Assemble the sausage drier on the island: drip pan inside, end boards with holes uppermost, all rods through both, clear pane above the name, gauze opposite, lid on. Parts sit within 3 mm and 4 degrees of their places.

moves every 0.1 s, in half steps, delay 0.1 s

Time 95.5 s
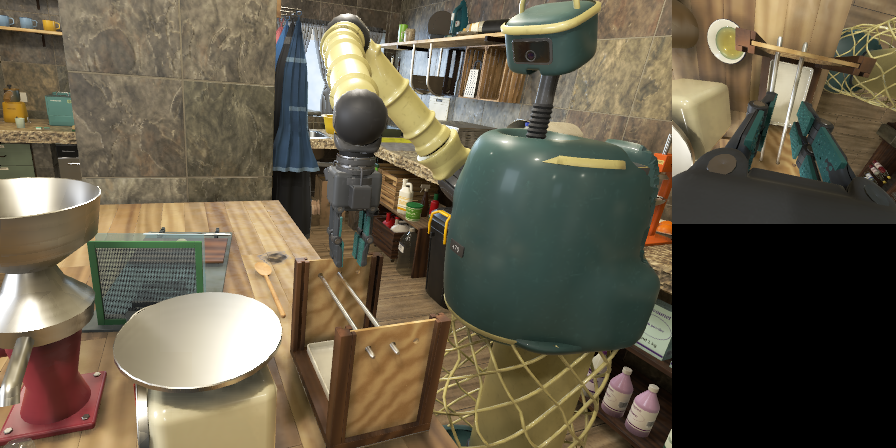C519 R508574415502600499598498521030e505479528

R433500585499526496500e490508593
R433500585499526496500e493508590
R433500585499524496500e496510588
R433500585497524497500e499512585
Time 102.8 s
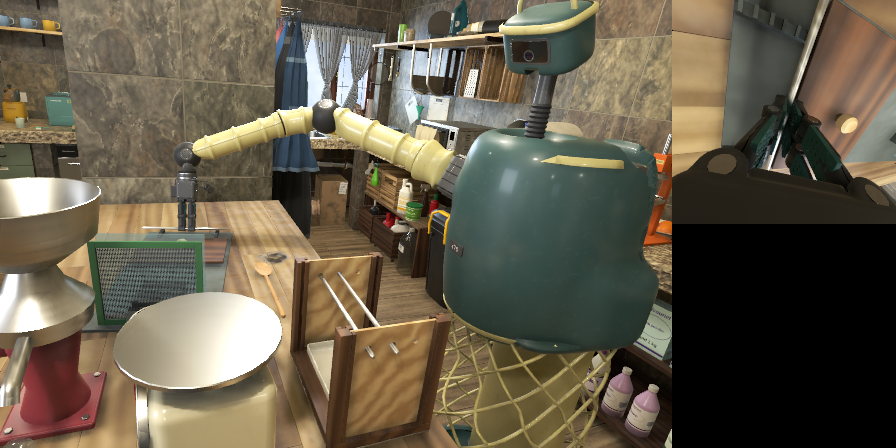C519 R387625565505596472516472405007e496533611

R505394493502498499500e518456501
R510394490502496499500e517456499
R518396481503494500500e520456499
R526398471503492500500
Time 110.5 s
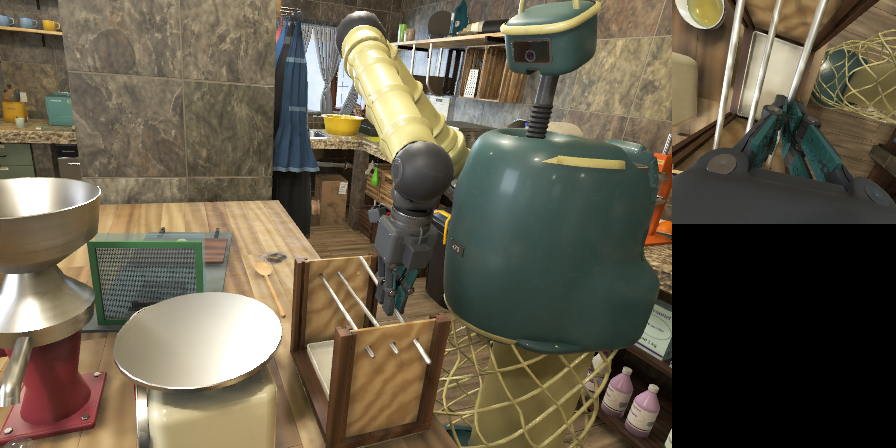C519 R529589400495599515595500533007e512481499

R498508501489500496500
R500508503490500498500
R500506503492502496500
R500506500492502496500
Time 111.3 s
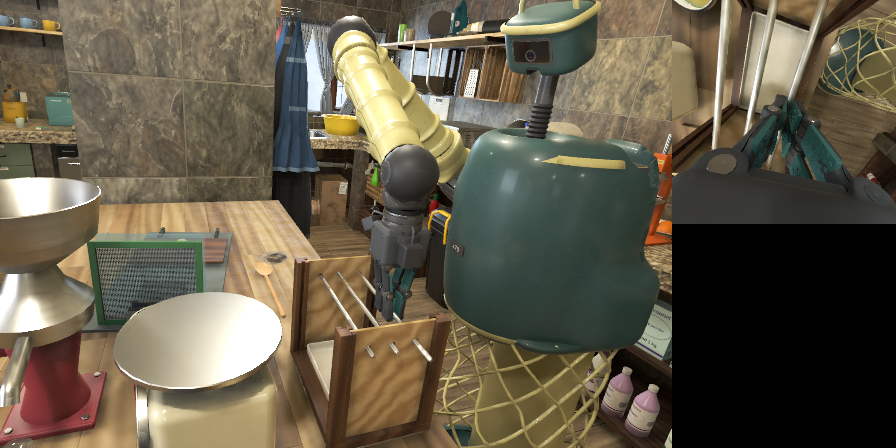C519 R529592400500600501595499532007e506483506

R496500511
R496498511
R498500507
hold
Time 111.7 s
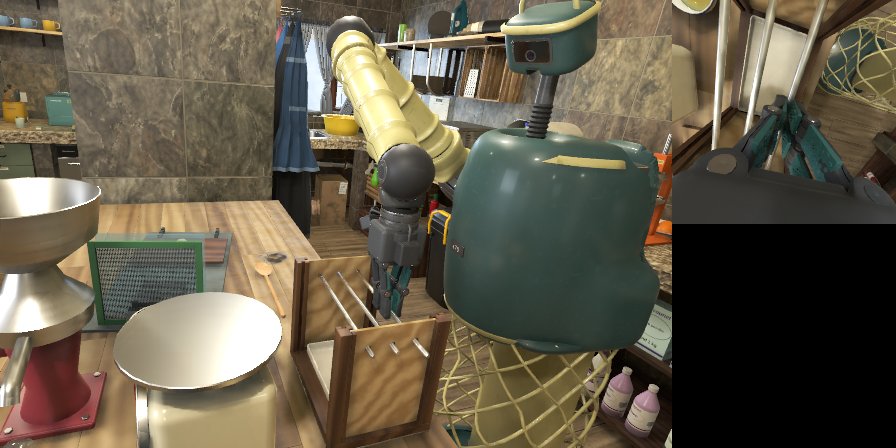C519 R528592402500600501595499532007e506483509

hold
hold
hold
hold
hold
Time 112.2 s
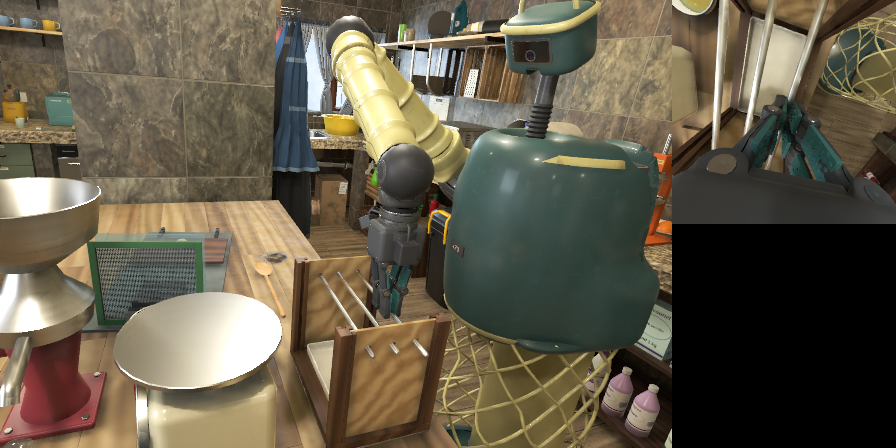C519 R528593403500600501595499532007e506483509

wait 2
R496500508
R494500515
R494500518e493502516
R494498515
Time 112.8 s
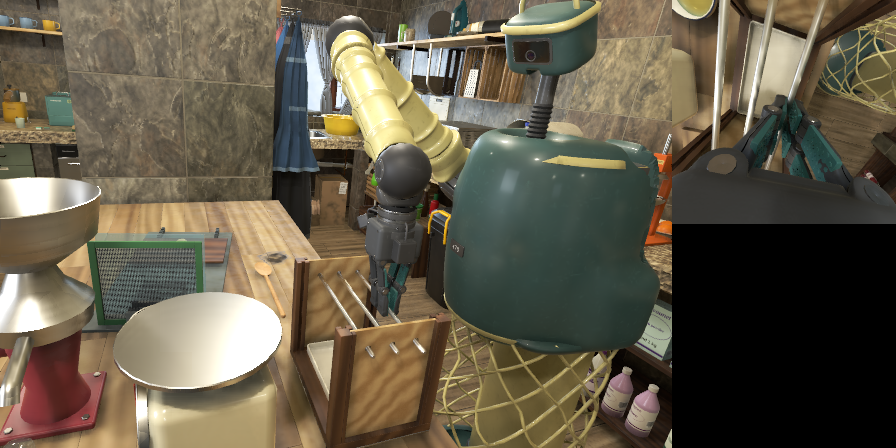C519 R527593405500600501595499532007e506482511

R496498508
R500500503
hold
hold
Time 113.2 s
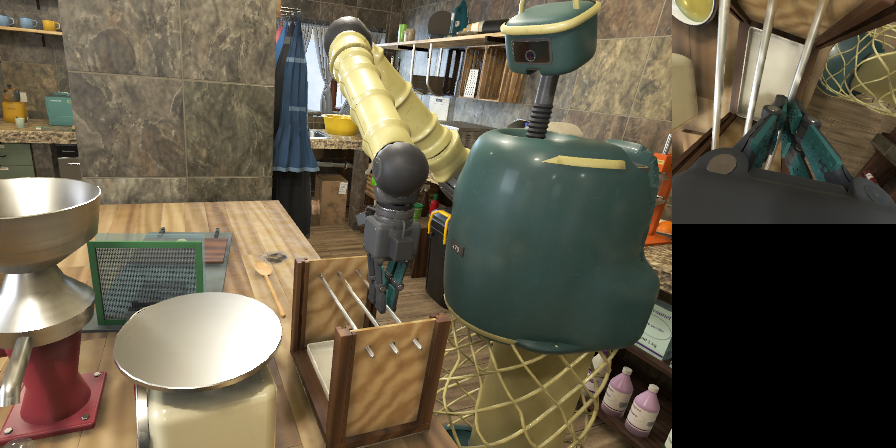C519 R527593406500600501595499532007e505483513

R500500500500500500515
hold
hold
hold
R500492500
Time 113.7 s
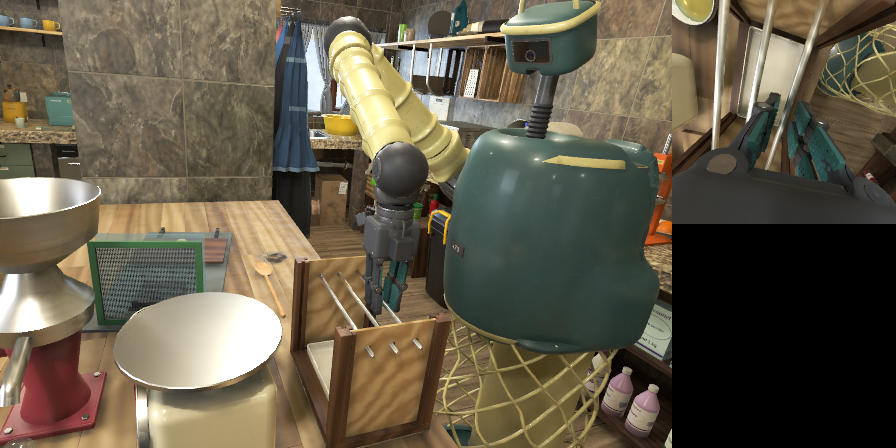C519 R527593406500600501595499532022e505483513

R500462500
R498430501e512480524
R489424509e506482533
R474438516e501488540
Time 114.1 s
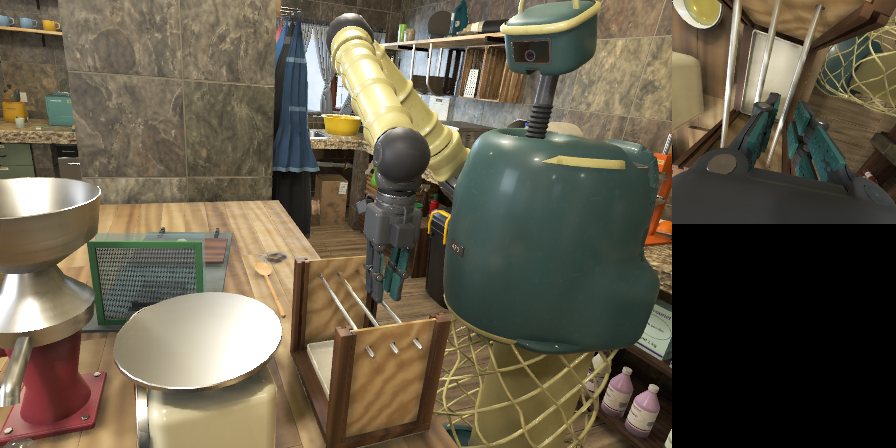C519 R526584406500600501595500532022e506480516

R453462525e491498543
R443486531e482508545
R453506528
R473516517
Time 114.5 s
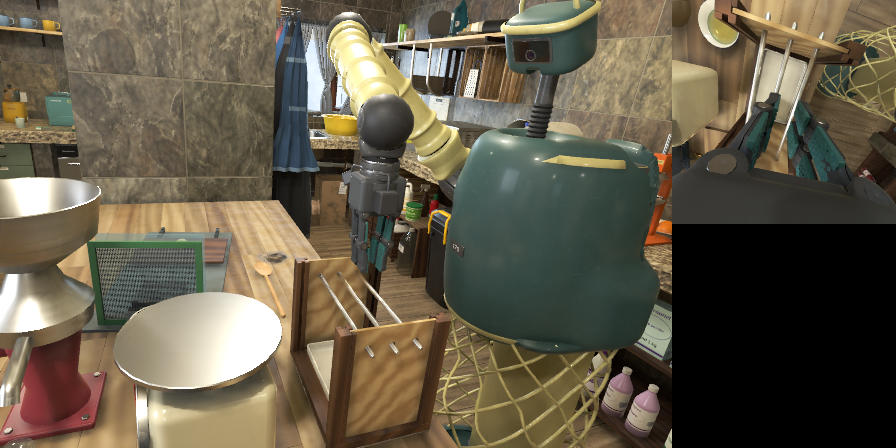C519 R518575412500600500595500532022e505479525

R489512506
hold
hold
hold
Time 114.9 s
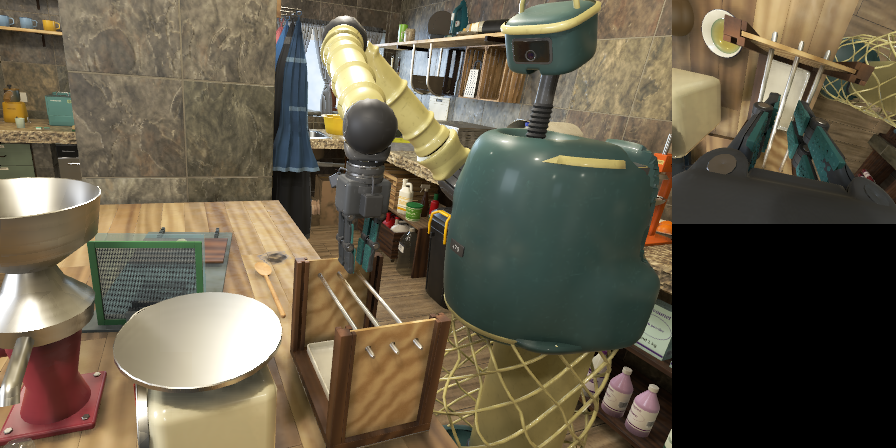C519 R514578414501600501595499532022e503481527

hold
hold
hold
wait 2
R494464499500502500500
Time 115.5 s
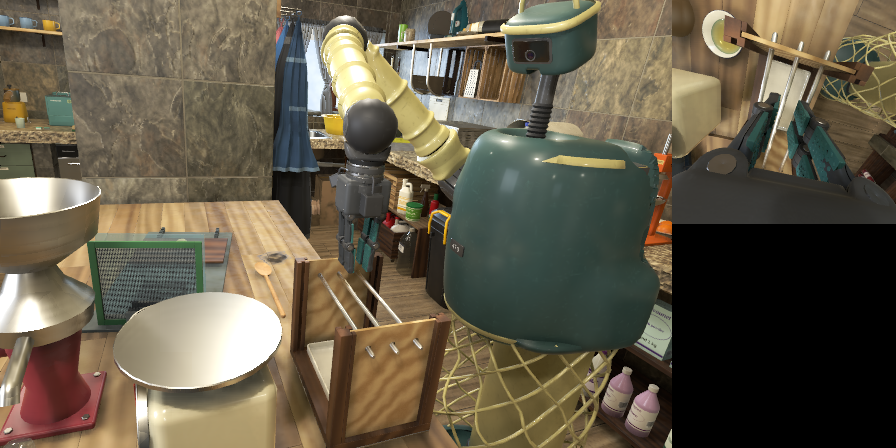C519 R514578414500600501595499532022e504480527

R486430498500506500500e514484520
R467420501500512500500e512486521
R444432501500520500500e508488517
R419454498500528500500e502494509
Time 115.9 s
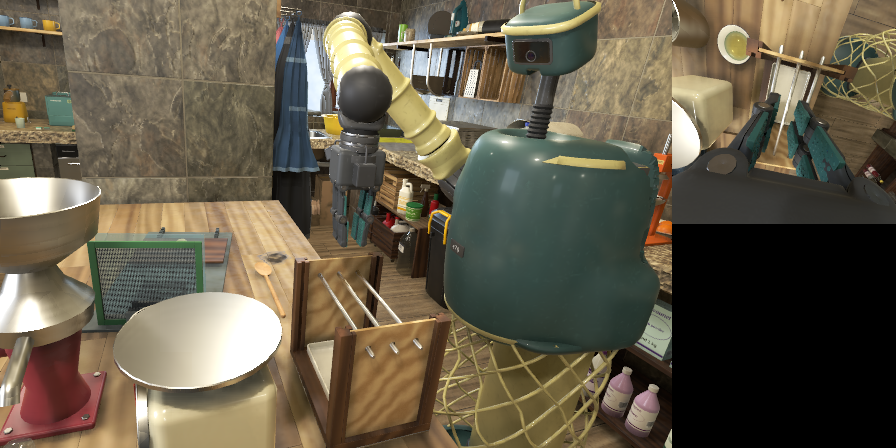C519 R508564414500600500597500526022e506478531

R403478498500532500500e496504501
R399492499500536500500e492510496
R398498500500536500500e491512492
R398500500501536502500e490514488
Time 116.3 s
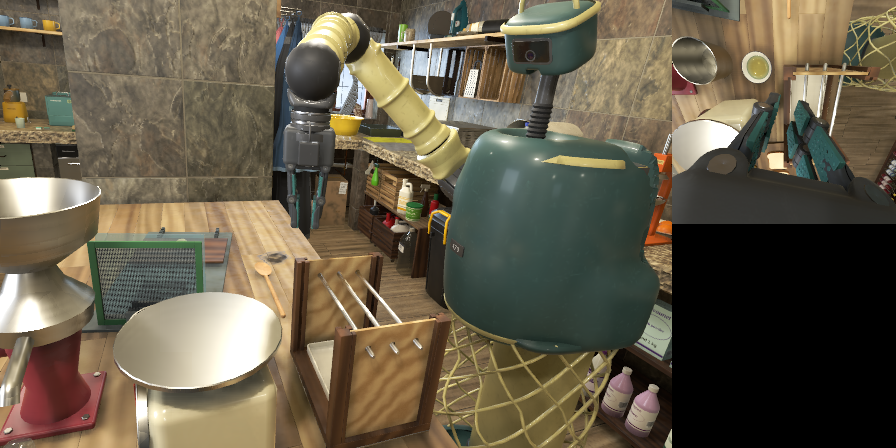C519 R487559414501600500600499501022e505478532

R398500498501536502500e489514483
R398502498500536503500e488516479
R396502499500538503500e488518479
R398500500498538501500e487522474
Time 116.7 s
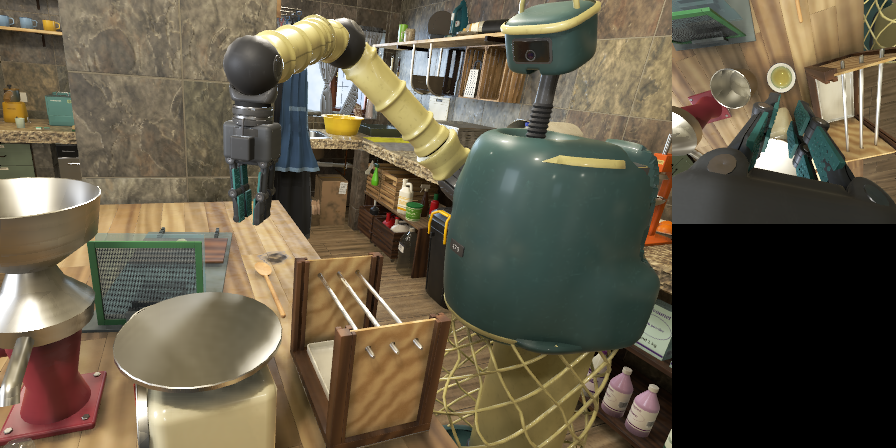C519 R465559414501600500596499473022e502482528

R398500500498536501500e486524470
R399502499501536502500e485526463
R401502498501536502500e484530461
R415512497500530503500e485532466
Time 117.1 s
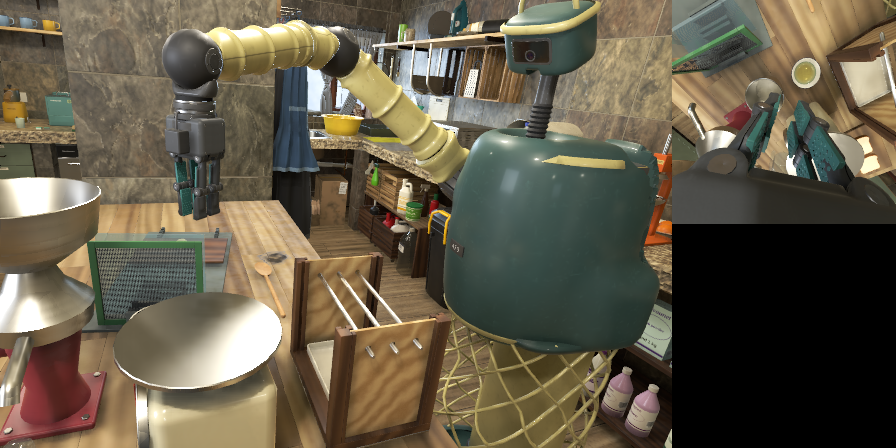C519 R442559415502600500585499447022e499487521

R433522500500524503500e486530473
R459532500500514503500
R482538499500506503500
R494528499
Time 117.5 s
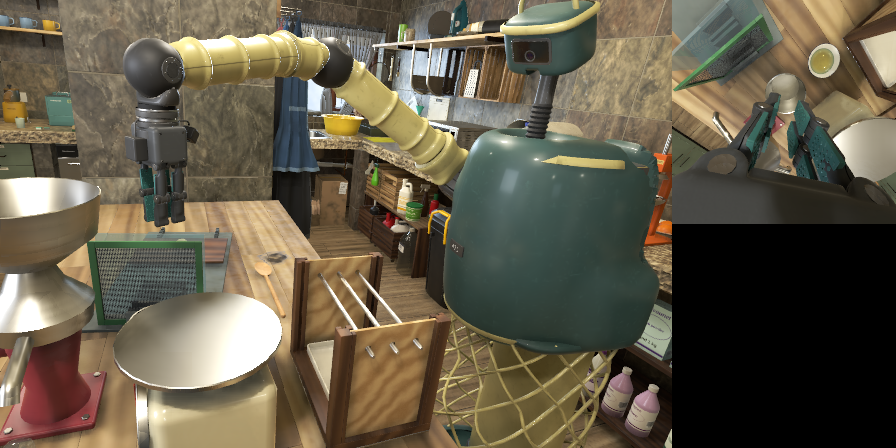C519 R429564415501600500576499435022e495494515

hold
hold
hold
hold
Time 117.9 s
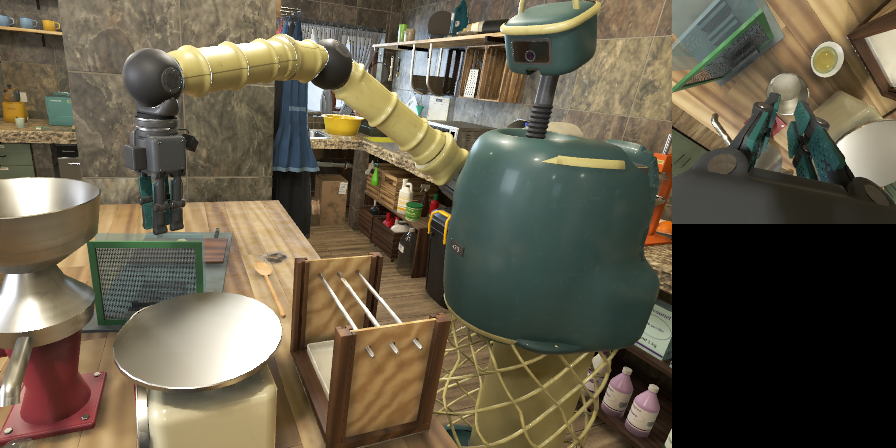C519 R429567415500600500576500435022e495495515

R495496509500506500506
R486492524500514500500
R474494544500522500500
R464500560500530500500e493498536
